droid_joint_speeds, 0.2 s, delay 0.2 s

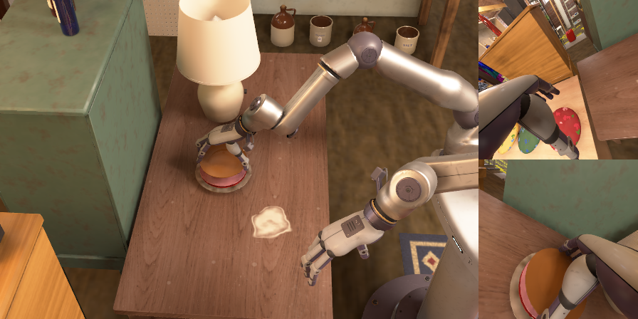R joints 1 52 85 -89 30 95, 723 -281 62, 4 0 -100, 90 -44 4, 106, tips 17 -23 129, 29 120 135, 6 121 135, -18 115 134. L joints -14 13 110 -54 36 53, 538 245 285, 0 0 -100, -99 -11 0, 106, tips 17 12 136, 28 -115 137, 6 -116 138, -18 -116 134. Camera 802 874 1286, -8 -68 -72, -99 14 -3

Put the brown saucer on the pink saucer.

[0.00, 0.01, -0.01, 0.00, 0.00, 0.00, 0.00, 0.000, 0.000, 0.000, 0.000, 0.000, 0.000, 0.000, 0.000, 0.000, 0.000, 0.000, 0.000, 0.00, 0.00, 0.00, 0.00, 0.00, 0.00, 0.00, 0.000, 0.000, 0.000, 0.000, 0.000, 0.000, 0.000, 0.000, 0.000, 0.000, 0.000, 0.000]
